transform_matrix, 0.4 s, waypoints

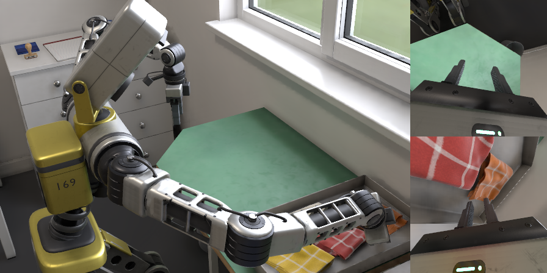R 613 -416 51, 62 28 -74, 32 76 56, 24. L 343 225 149, 0 0 -100, 50 87 0, 60. Base. Camera -146 -1078 875, 35 79 -50, 90 -43 -5
right matrix: -0.719 0.322 0.616 0.613 0.582 0.763 0.281 -0.416 -0.380 0.561 -0.736 0.051; gripper: 0.024
left matrix: -0.867 0.499 0.002 0.343 0.499 0.867 -0.003 0.225 -0.003 -0.002 -1.000 0.149; gripper: 0.060
base: 0.000 0.000 0.000

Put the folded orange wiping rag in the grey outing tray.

right matrix: -0.719 0.323 0.616 0.600 0.583 0.762 0.281 -0.431 -0.379 0.561 -0.736 0.079
